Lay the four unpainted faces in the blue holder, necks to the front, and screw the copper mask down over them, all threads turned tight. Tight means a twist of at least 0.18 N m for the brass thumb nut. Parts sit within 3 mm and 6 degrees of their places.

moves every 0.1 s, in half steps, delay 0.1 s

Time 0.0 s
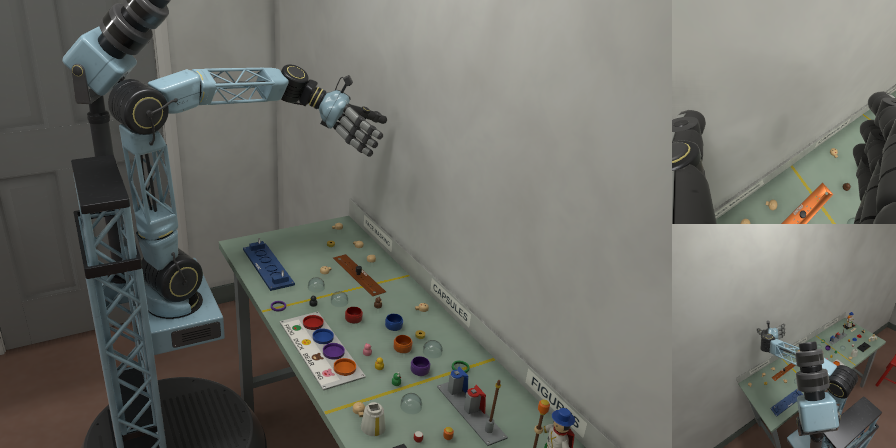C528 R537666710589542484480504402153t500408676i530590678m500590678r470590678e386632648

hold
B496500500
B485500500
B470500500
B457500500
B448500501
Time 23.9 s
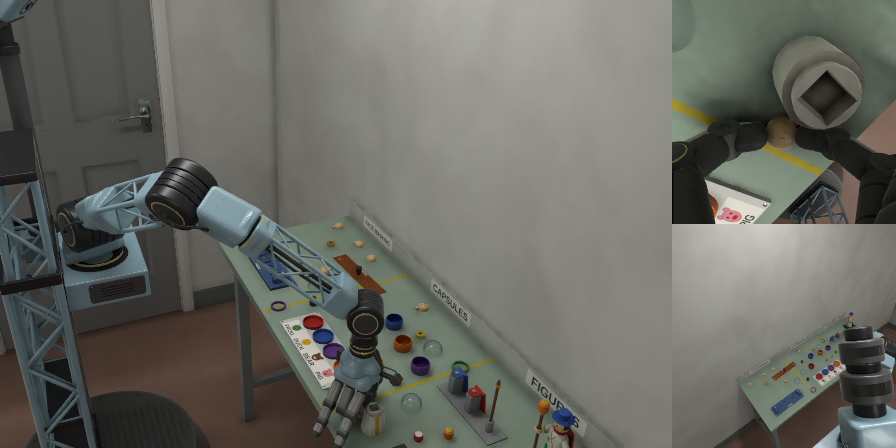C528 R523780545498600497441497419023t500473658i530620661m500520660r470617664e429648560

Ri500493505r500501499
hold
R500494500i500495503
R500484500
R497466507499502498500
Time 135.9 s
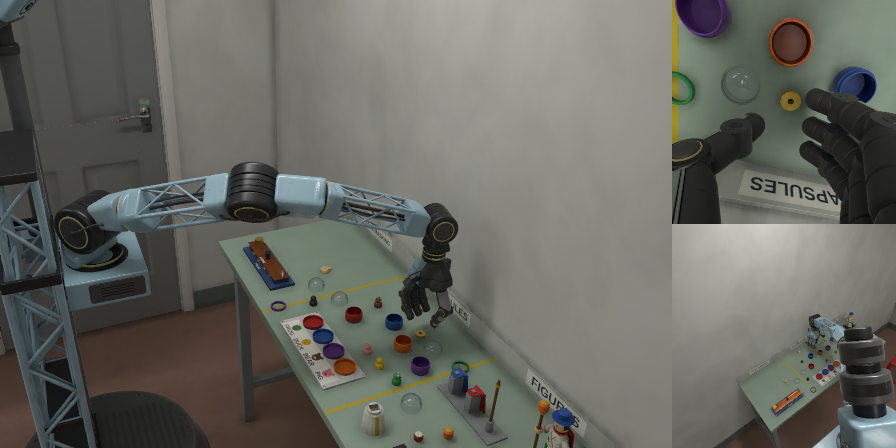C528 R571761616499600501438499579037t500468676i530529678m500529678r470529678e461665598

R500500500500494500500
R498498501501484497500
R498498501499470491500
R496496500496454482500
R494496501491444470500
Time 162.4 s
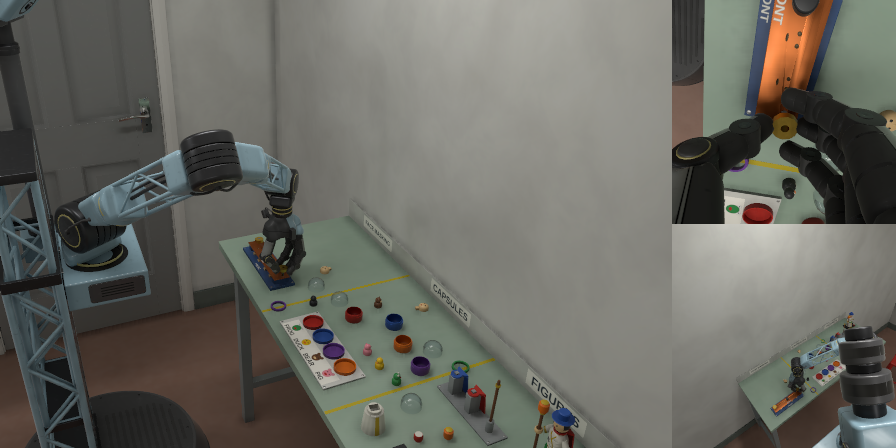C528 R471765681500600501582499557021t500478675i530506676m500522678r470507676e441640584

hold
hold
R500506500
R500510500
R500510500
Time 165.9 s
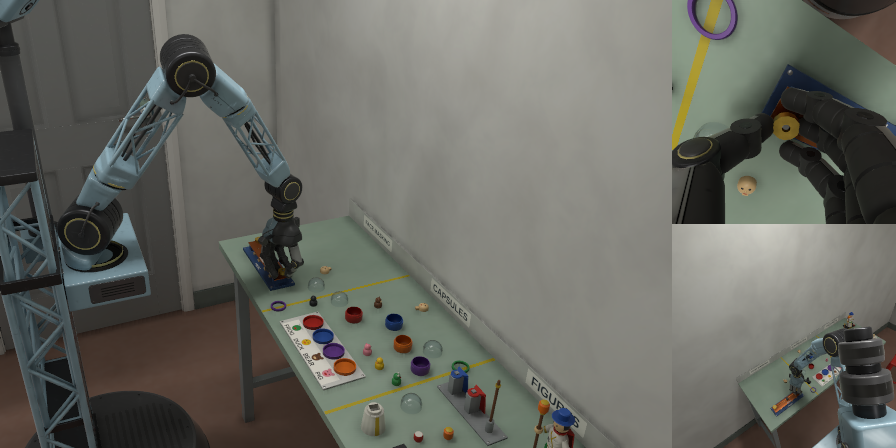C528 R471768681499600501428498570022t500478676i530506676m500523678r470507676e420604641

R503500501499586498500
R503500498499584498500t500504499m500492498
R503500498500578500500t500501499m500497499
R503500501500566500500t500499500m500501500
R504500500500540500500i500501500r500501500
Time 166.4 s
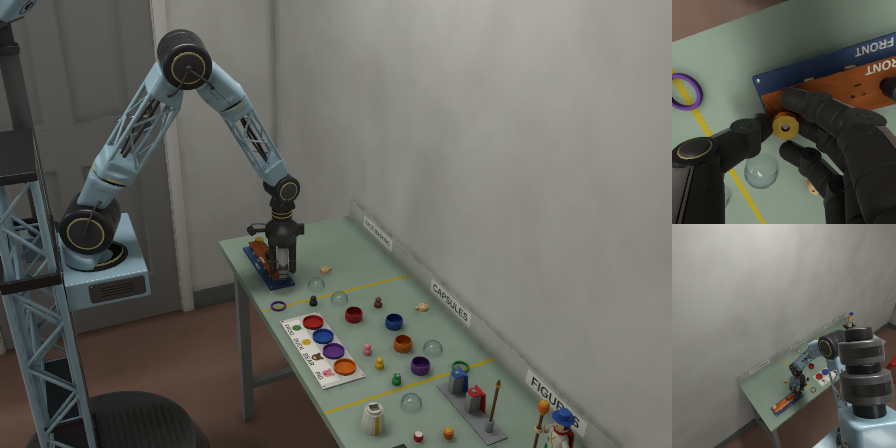C528 R471768681500600501498499600022t500478676i530506676m500523678r470507676e417602647

Rt500499500i500502500m500501500r500502500
R500500500m500501500
Rt500497500i500504500m500503500r500504500
Rt500493500i500510501m500506500r500510501
Rt500491499i500516501m500507499r500516501
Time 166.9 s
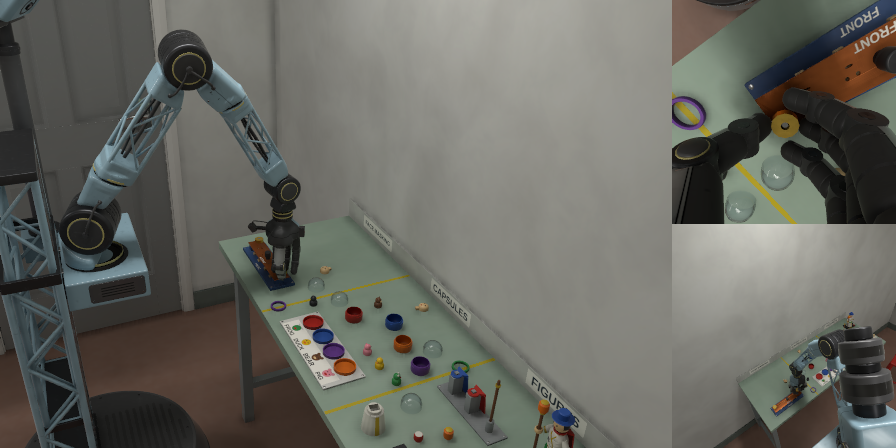C528 R471768681500600501515499599027t500476676i530508676m500525679r470509676e417602647

R500500500500498500500t500494499i500516501m500504499r500515501
R500500500500476500500t500498500i500512501m500501500r500511501
R502500499500448500500t500501500m500499500
R502500499500424500500t500502500m500498500
R500500500500410500500t500502500m500497500
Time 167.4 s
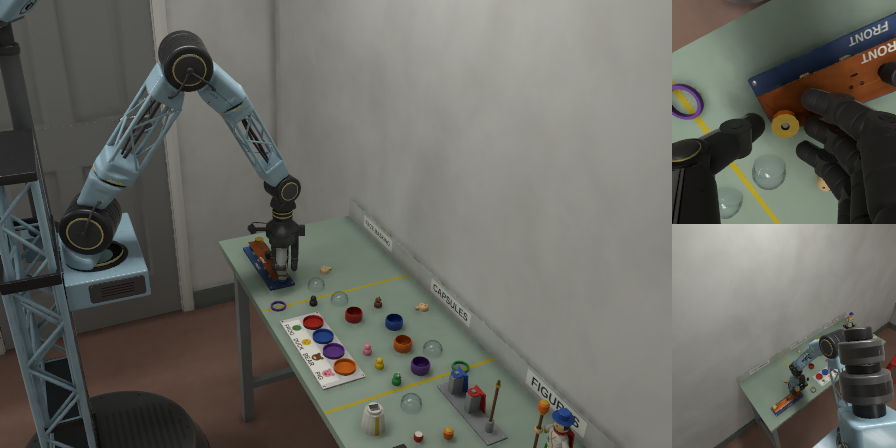C528 R471768681500600501496499600039t500469676i530526678m500531678r470526678e418603645

R500500500500404500500m500497500
R502500499500404500500
R500500500501404502500
R501500502503404501500
R501502502503404501500
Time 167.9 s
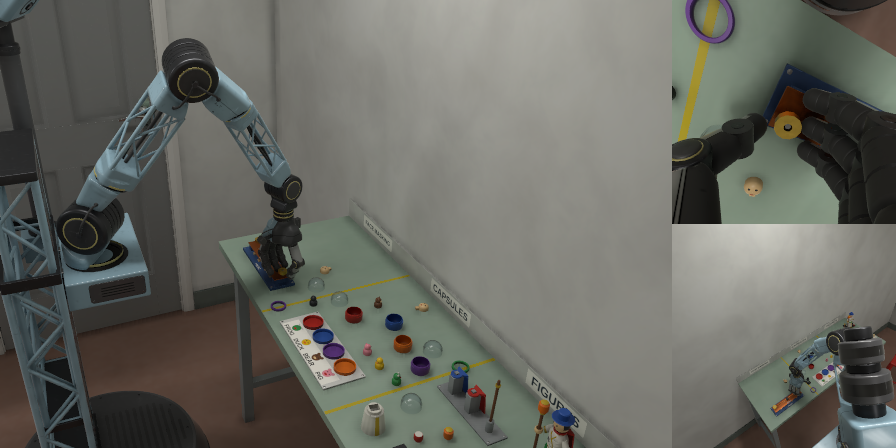C528 R471768681499600500420499561034t500471676i530527678m500528678r470526678e423606633

R501502502500404500500
R498500501500402500500m500499500
R498500501500404500500
R497500499501404502500
R499500503503404501500
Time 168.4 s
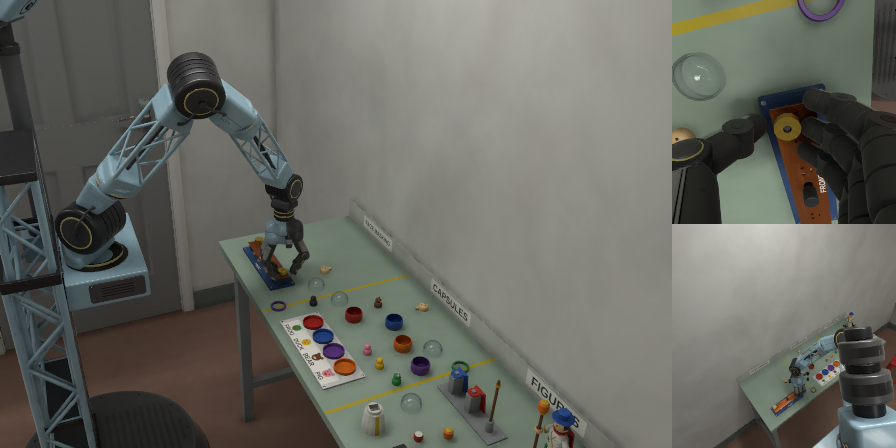C528 R471768681499600500403499474033t500471676i530527678m500527678r470526678e428611621

R498502501503404501500
R498502501500404500500
R498500501500404500500
R498500501500404500500
R497500499503404501500
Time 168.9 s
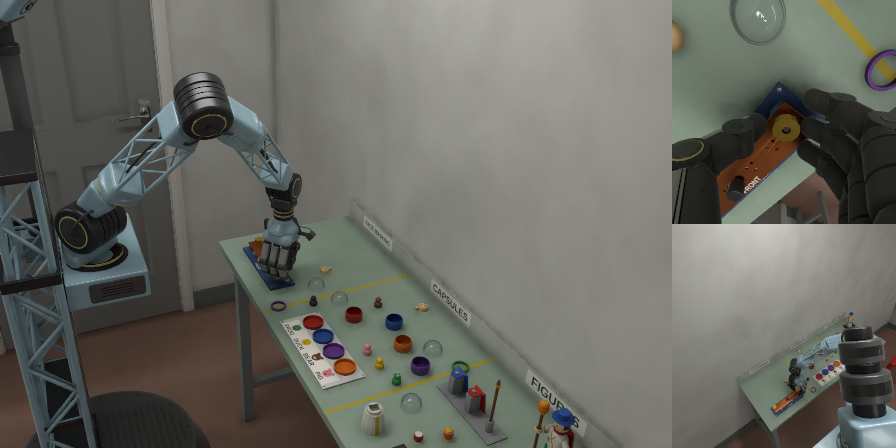C528 R471768682499600499461499408033t500471676i530527678m500527678r470526678e434619608

R498502501503406501500
R499502498500408500500
R498502501500410500500
R498502501501410502500
R499500498501410502500
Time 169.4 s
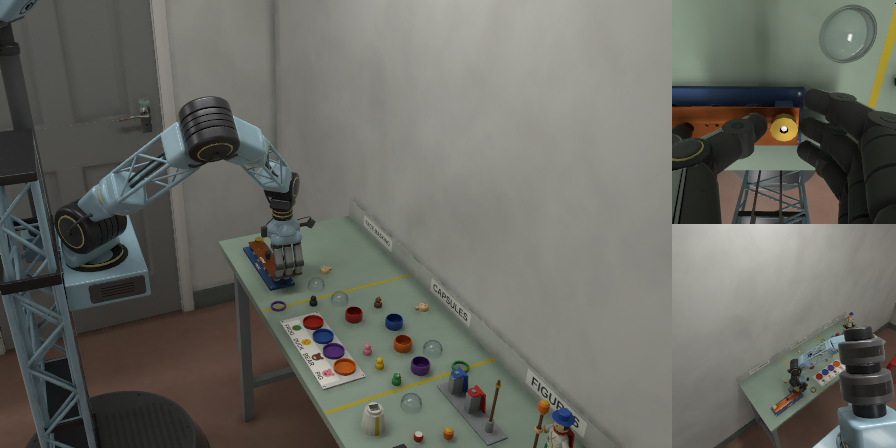C528 R471768682500600499546499411033t500471675i530527678m500527678r470526678e438629597

R499500498500412500500
R497502499500414500500
R499502498500412500500
R499500498500412500500
R499500498501412502500
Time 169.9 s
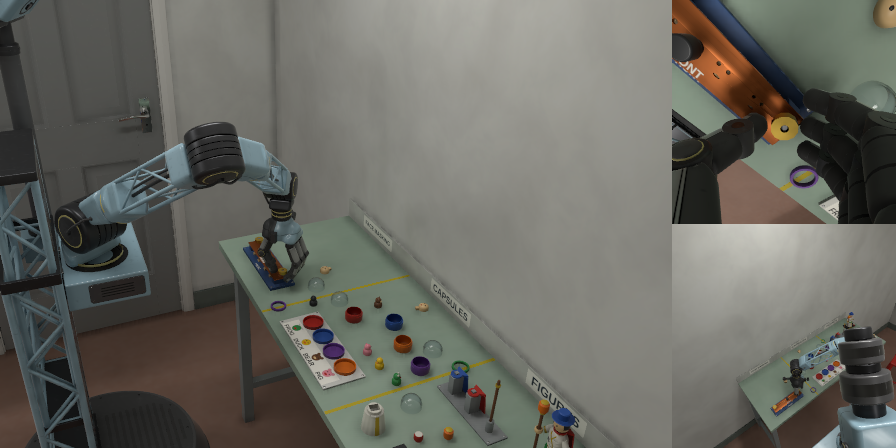C528 R471768681501600499597499474033t500471676i530527678m500527678r470526678e442639588

R500502500501414502500
R500502500500416500500i500499500m500499500r500499500
R500500500500422500500t500504500i500496500m500495500r500496500
R501500497500430500500
R502502499500454500500t500504500i500495500m500495500r500496500
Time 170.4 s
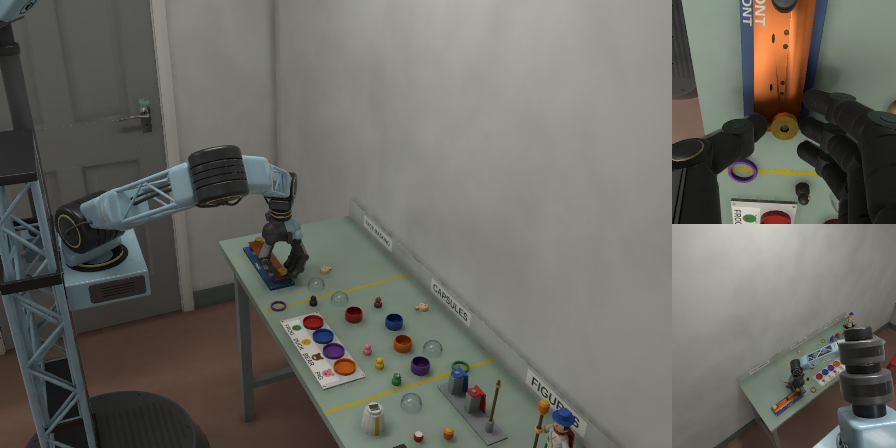C528 R471768681501600500586499550031t500471676i530526678m500526678r470526678e444648581

Rt500504500i500495500m500499500r500496500
R498500501500498500500t500501500i500501500r500501500
Rt500502500i500501500m500498499r500500499
Rt500504499i500500499m500496499r500499500
Rt500506498i500497499m500495498r500497499
R500500500500510500500
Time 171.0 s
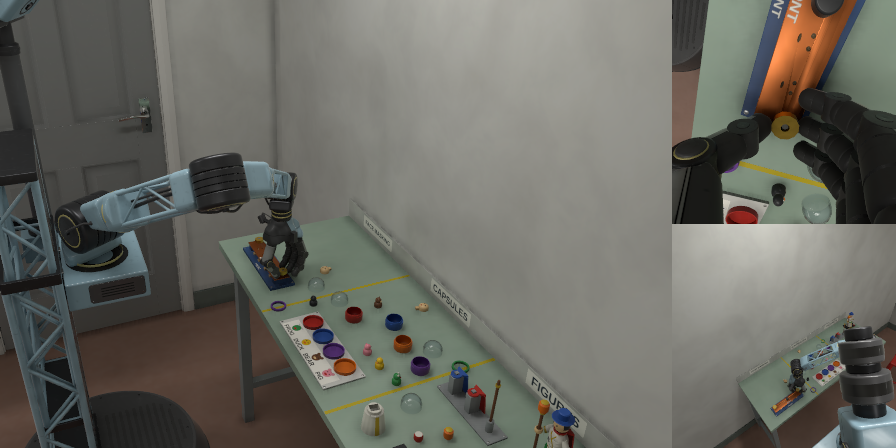C528 R471768681501600500574499567024t500476675i530522678m500524678r470522677e445650579

R500500500500536500500t500506498i500497499m500494498r500497499
R499500503500562500500i500498500r500498500
R499500503499576498500m500494499
R499500503499582498500
R499500503500586500500i500499500m500494499r500499500
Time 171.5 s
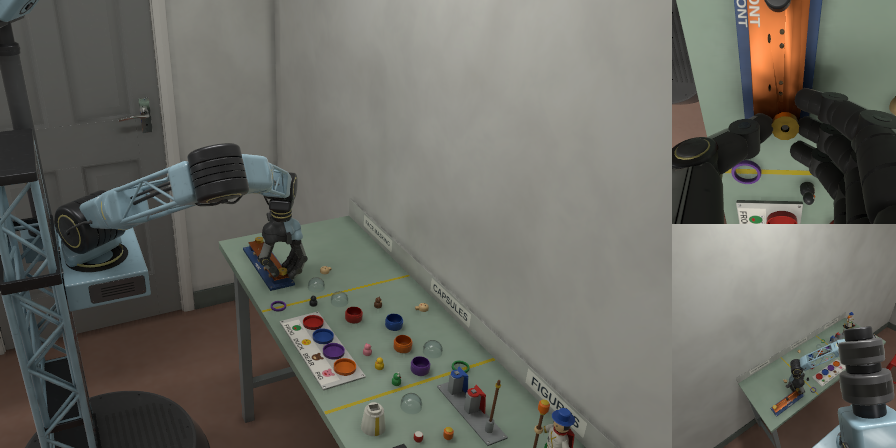C528 R471768681501600500594499533022t500478675i530519677m500523678r470518677e444645583

R501500502500588500500
R501500502500588500500m500493498
R500500500499588498500
R500500500499588498500
R501500502500588500500
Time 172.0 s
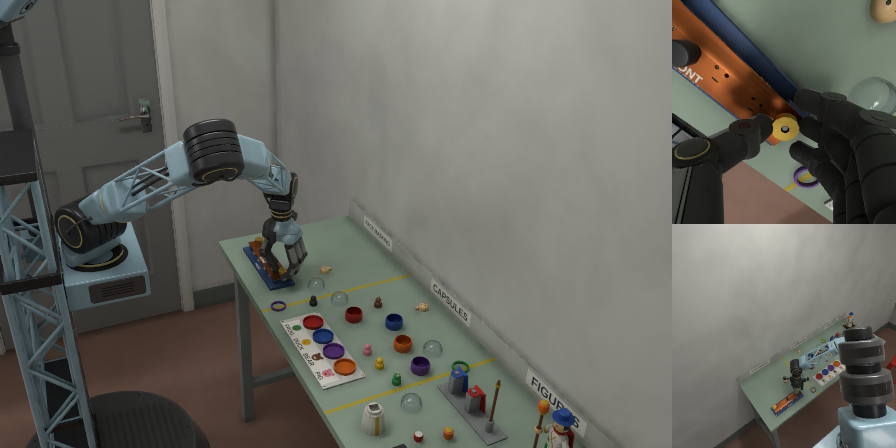C528 R471768681501600499589499454024t500478675i530518677m500525679r470518677e441635590

R503500501500590500500e489472528
R503500501500592500500
R503500501498592501500
R503500501497592499500
R503500501499592498500t500506498
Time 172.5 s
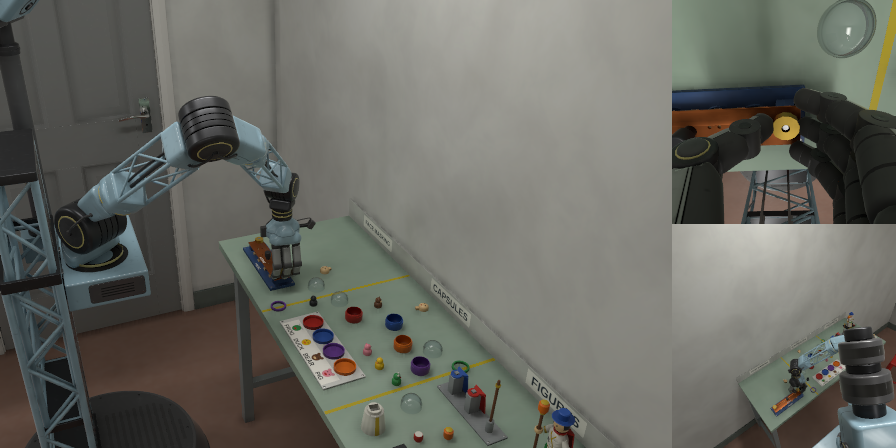C528 R471768682499600499525499403022t500478675i530518677m500523679r470518677e437627599

R502500499499594498500
R499500498498598501500
R496500500498598501500
R491500505500598500500i500499500
R487498510501598502500t500505499
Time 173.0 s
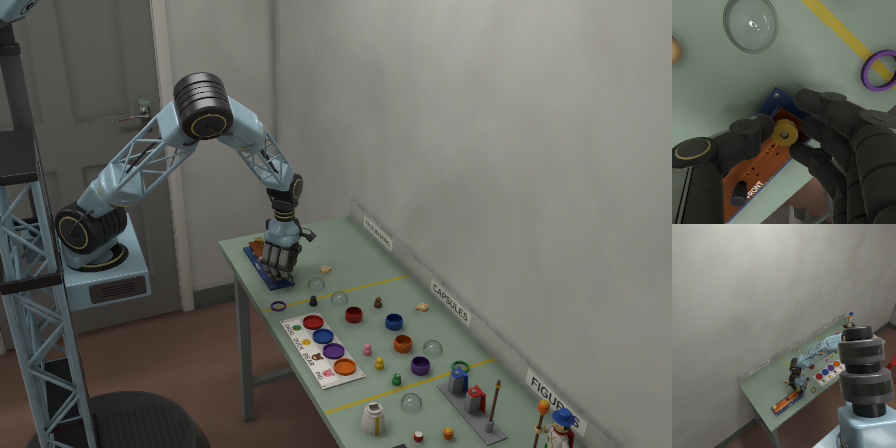C528 R473769680500600499441499419027t500479675i530518677m500528680r470518677e432617611

R481498519503600501500
R481498530504600500500t500502500i500499500m500490497r500497500
R484498538506602501500
R491500531503602501500t500495502i500502501m500501500r500498500
R496502509503600501500t500499501i500503501m500496499r500502501
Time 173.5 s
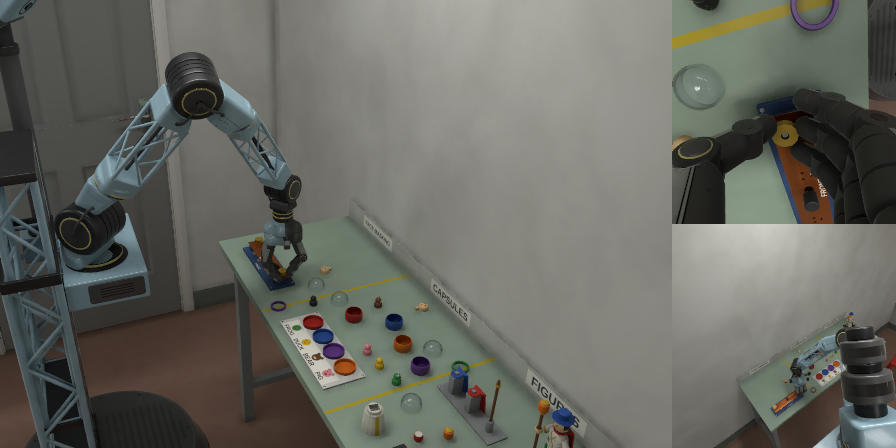C528 R471768680500600499400500496021t500479675i530517677m500523679r470518677e426610623

R497500499501600502500
R498502497501600502500m500495499
R499502494500598500500m500495499
R497500495498598501500t500503500m500494499
R499500498498598501500
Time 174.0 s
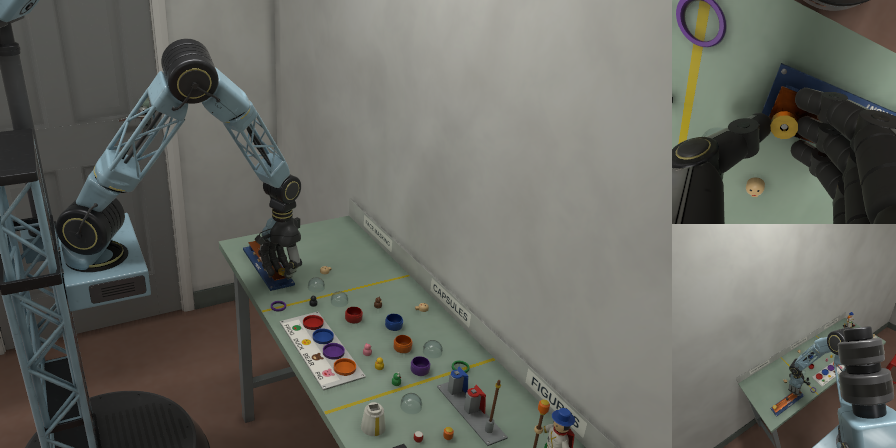C528 R471768681500600501436499577024t500476677i530519678m500523679r470519678e422605635

R499500498500594500500t500501499i500503500m500496498r500503500
R498500501499582498500t500497499i500507500m500499498r500507500e493496519
R498500501498562501500t500495499m500501498r500507500e502500499
R500500500500532500500t500495499i500505500
R500500500500510500500m500502499
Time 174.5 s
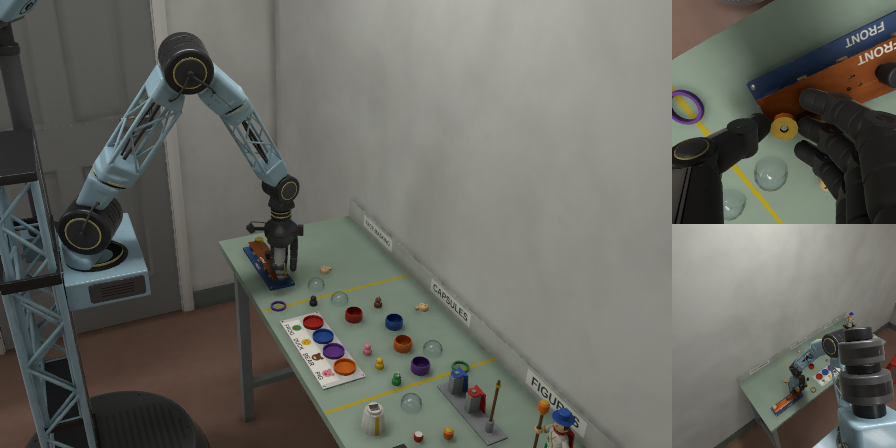C528 R470768681500600501510499599027t500474676i530524678m500524678r470524678e419603642

Rm500502500
hold
R500500500500492500500m500502501
R500500500500466500500
R502500499500440500500
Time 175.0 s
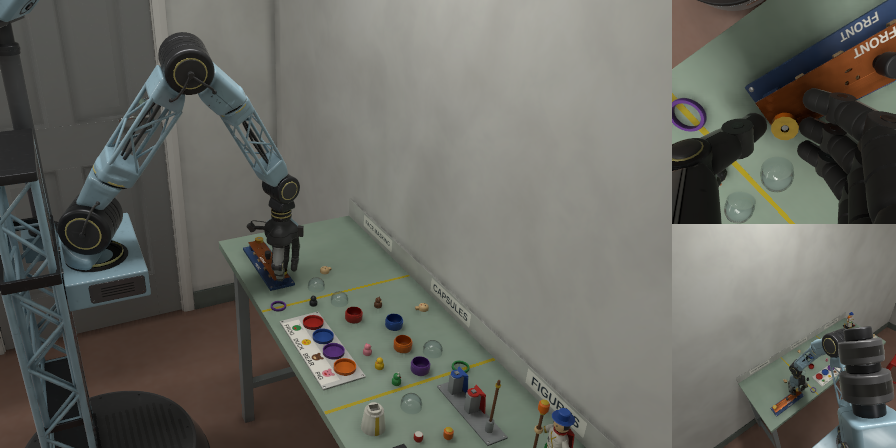C528 R470768681500600501513499599033t500470676i530527678m500526677r470527678e419603642

R502500499500422500500
R500500500500412500500
R500500500501408502500
R503500501503406501500
R503502501502406499500e523522446
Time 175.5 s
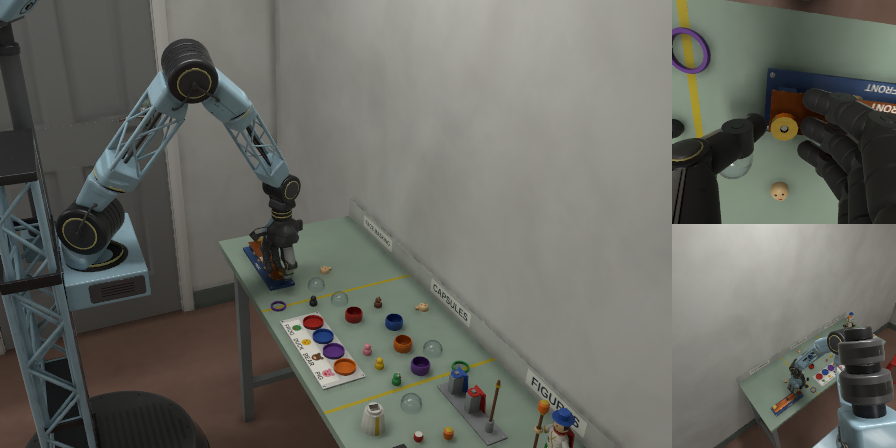C528 R470768681500600501444499583034t500470676i530527678m500527678r470527678e423606632

R501500502500408500500t500501500
R500500500500408500500
R501500502501408502500
R500502500501406502500
R501502502502406499500
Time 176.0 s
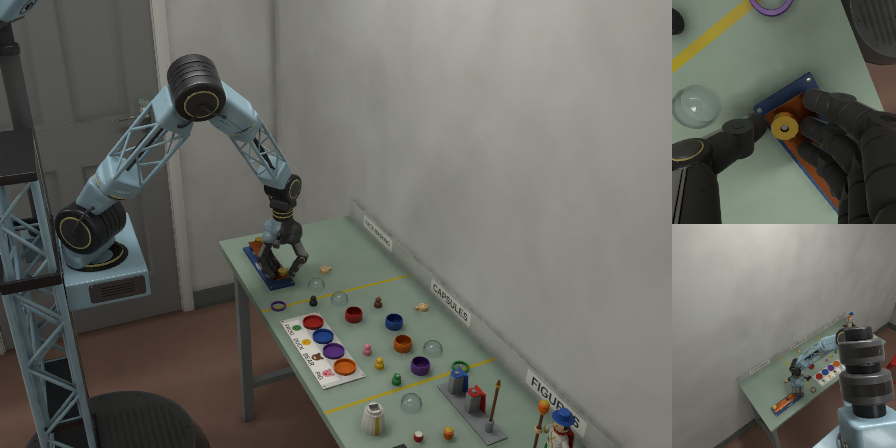C528 R471768681499600500401499510033t500471676i530527678m500527678r470527678e429612619

R498500501502408499500
R498500501500408500500
R500500500501408502500
R500500500501406502500
R498500501500406500500
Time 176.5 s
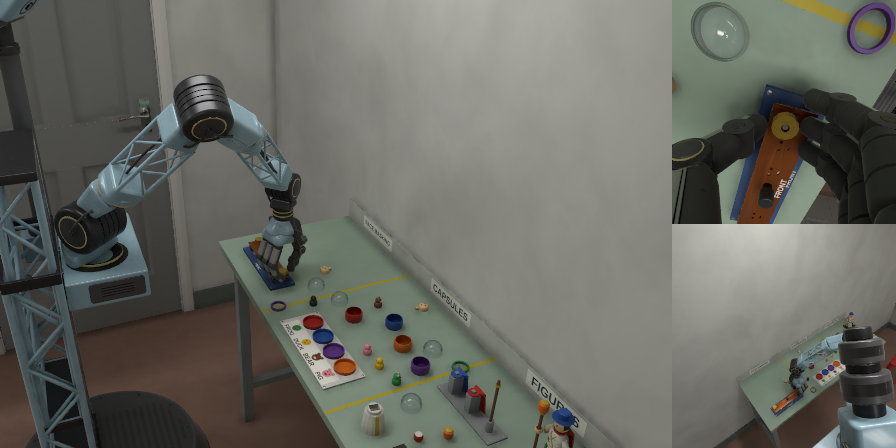C528 R471768682499600500429499430033t500471676i530527678m500527678r470527678e434620606

R498502501500408500500
R498502501503408501500
R499500498503408501500
R497502499500408500500
R498502501500410500500
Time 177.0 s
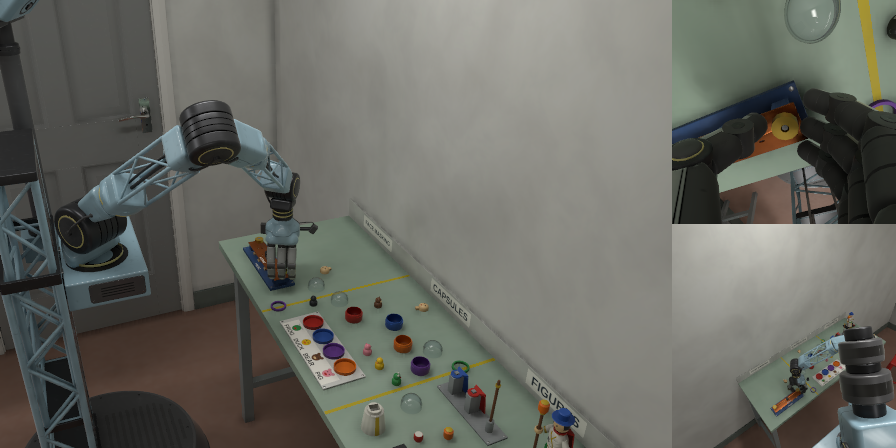C528 R471768682500600500508500400033t500471676i530527678m500527678r470527678e439630595

R498502501500412500500
R499502498500412500500t500499500
R499502498500412500500
R499502498501414502500t500499501
R499500498501416502500
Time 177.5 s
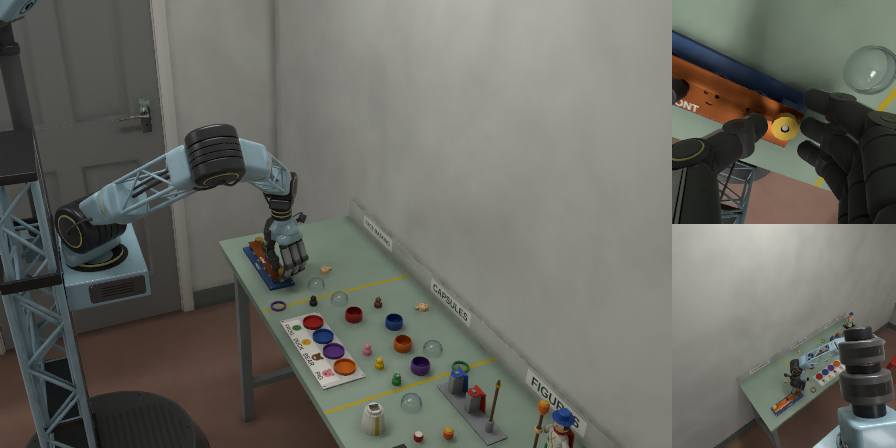C528 R471768682501600499579499439032t500471675i530527678m500527678r470527678e442640587

R500500500500416500500
R500502500500416500500
R499502498500416500500
R501502497500416500500
R501502497500414500500
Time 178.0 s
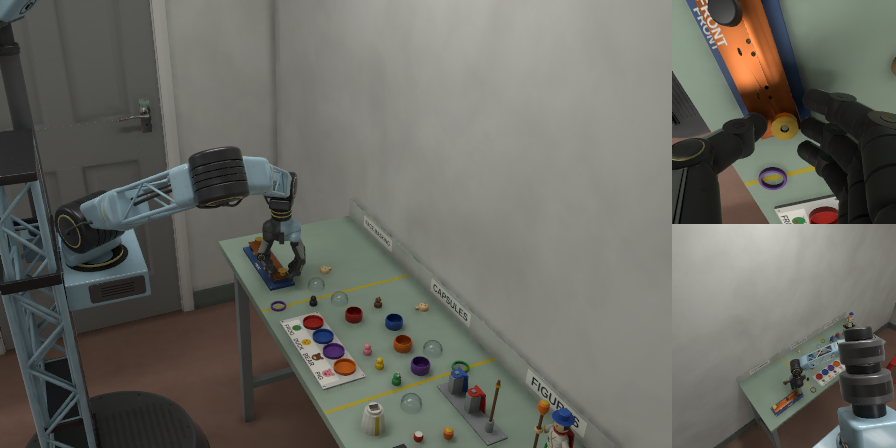C528 R471768681501600500599499514033t500471676i530527678m500527678r470527678e445649581

R502502499500416500500t500503500i500498500m500498500r500497500
R500502500500424500500t500501500i500496500m500495500r500495500
R500502500500440500500r500495500e506526487
R502502499500468500500i500496500m500495500r500495500
Rt500501500i500500501m500499500r500499500
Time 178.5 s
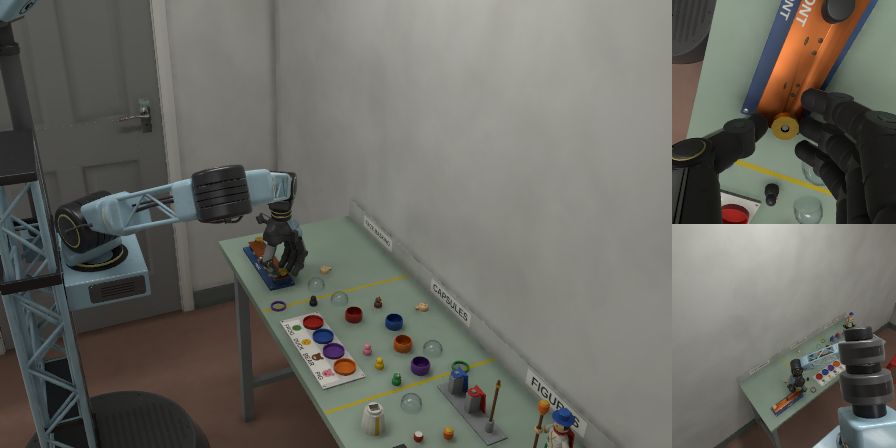C528 R471768681501600500566499575030t500472676i530524678m500524678r470523678e446657576

Rt500504499i500500499m500498499r500499499
Rt500507498i500499499m500497499r500498499
Rt500509498i500497499m500496499r500497499
R498502501500518500500t500507498m500496499
R498500501500546500500i500497500m500494499r500497500
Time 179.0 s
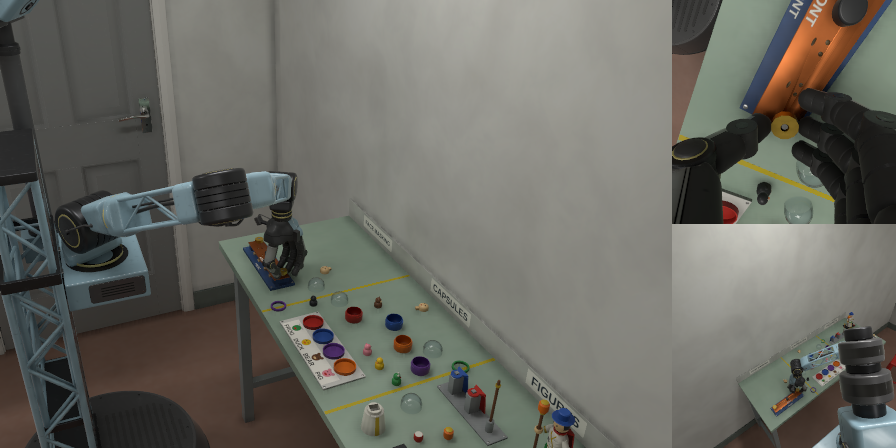C528 R471768681501600500563499578025t500476675i530522677m500524678r470520677e447657576

R498500501500566500500t500505499
R499500503499578498500
R499500503499584498500t500506498m500493498r500499499e494472518
R499500503500584500500i500498500r500499499
R499500503500584500500m500493498
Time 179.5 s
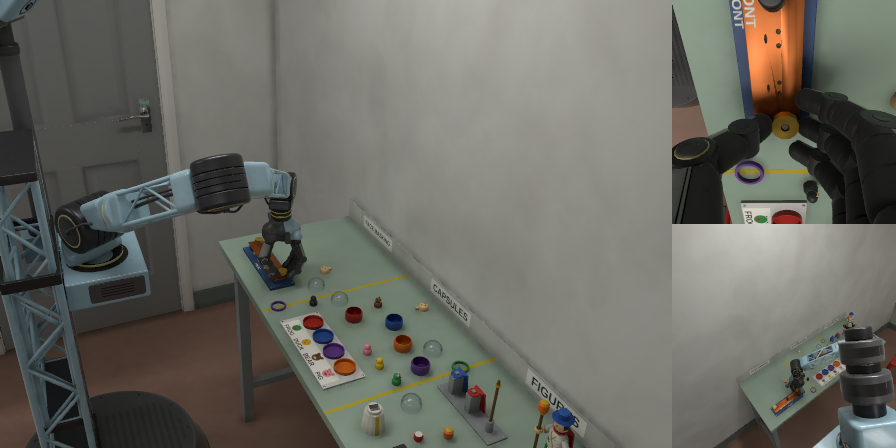C528 R471768681501600499596499528024t500477675i530519677m500524678r470517677e445650580

R501500502500584500500r500499500
R501500502500586500500t500505499
R500500496499586498500t500505499m500492498
R500500500499588498500t500506499
R501500502498588501500t500506498e492470526
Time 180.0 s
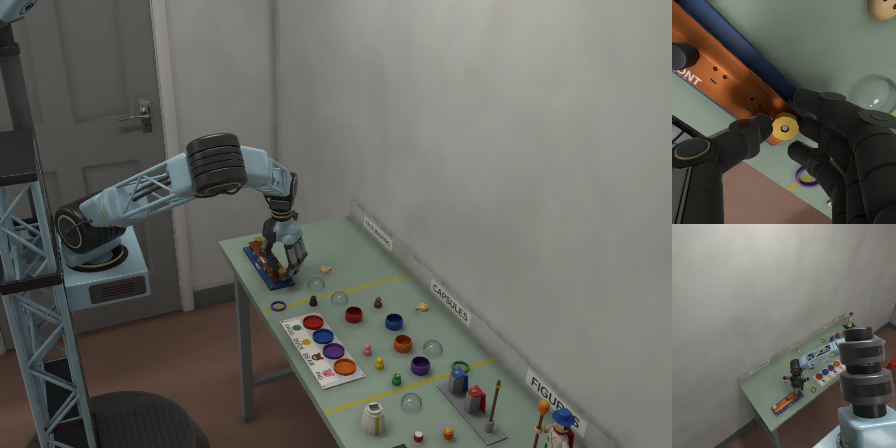C528 R471768681501600499588499452024t500477675i530517677m500525679r470516677e442641586

R503500501500588500500t500506498m500492498
R503500501500588500500t500506498i500499500r500499500
R503500501500588500500
R503500501500590500500
R502500499497590499500
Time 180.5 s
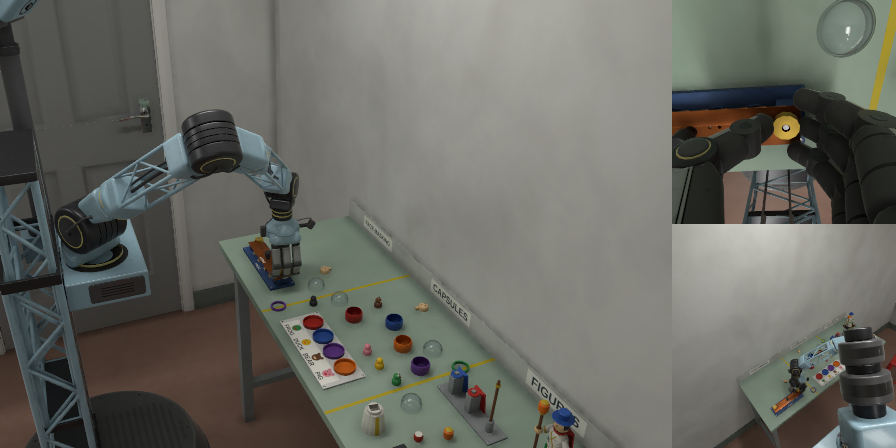C528 R471768682500600499524499403022t500478675i530517677m500523679r470515677e439632594

R502500499497592499500
R500500500500592500500t500505499i500501500r500501501
R496500500500594500500
R493500504500596500500
R487500510501598502500t500500501i500503501m500491498r500504501
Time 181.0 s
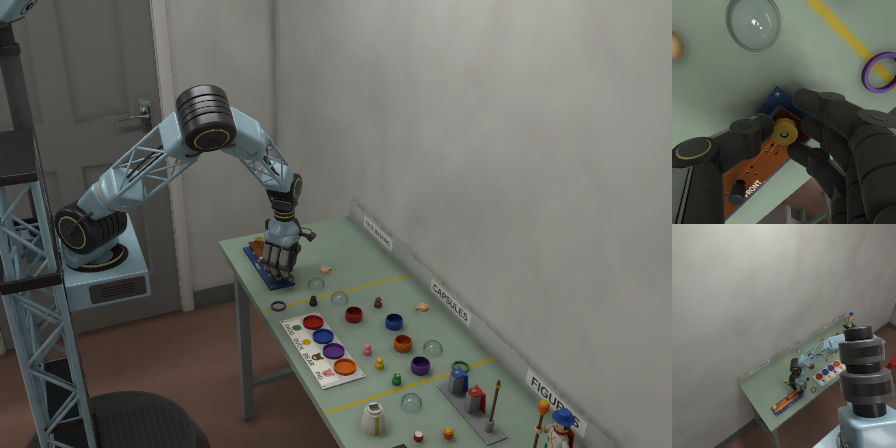C528 R473768680500600499443499418026t500478675i530517677m500528680r470516677e435622604

R483500518504598502500m500490497
R482500528504600502500i500502501m500491497r500503500
R483500537503602501500m500492497
R486500546504604500500t500499500
R497500511502602499500r500498500
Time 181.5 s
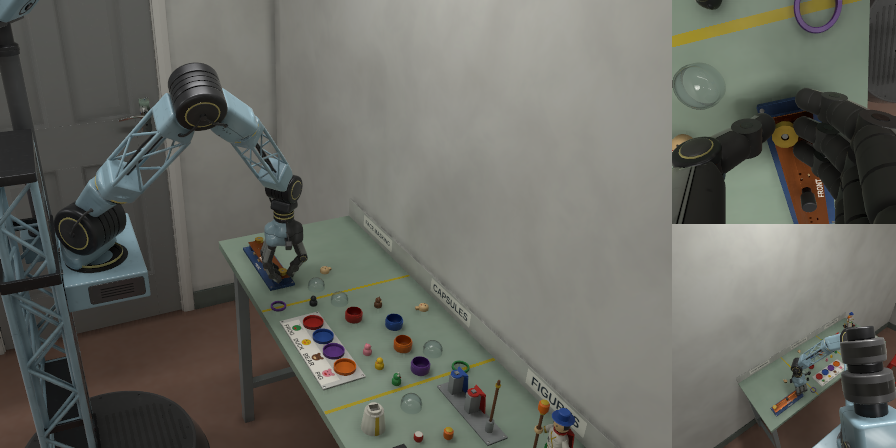C528 R471768680499600499400499492021t500477677i530519678m500521678r470521678e429613616

R501500494502602499500
R501500494500600500500t500504498
R500500496500598500500t500505498
R499500494500598500500m500494498
R498500497498598501500t500505499m500493498
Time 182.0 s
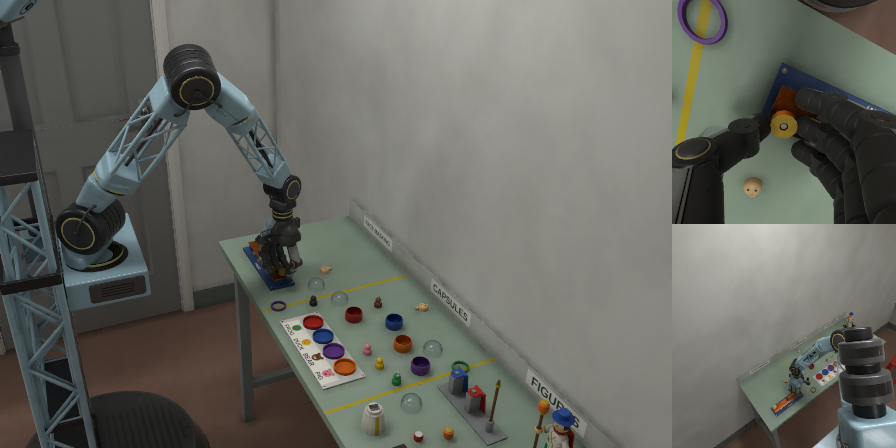C528 R471768682500600501435499576022t500476676i530520678m500522678r470520678e424607630

R497500499498596501500t500505499m500492498
R497500499500594500500t500502499m500496499e485488537
R497500499500586500500t500501500m500499500e493494519
R497500499498572501500t500499500m500501500
R497500499498542501500i500501500r500501500
